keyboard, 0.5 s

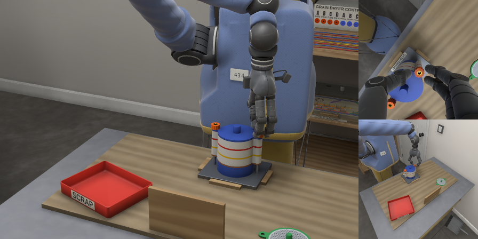R 219 700 1505, 0 100 -1, 20 -1 -98, 31, tips 0 -28 176, 15 26 178, -15 26 178. Base. Camera 874, 0 41 91, 100 1 0

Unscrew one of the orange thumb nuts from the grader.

> f4 s1
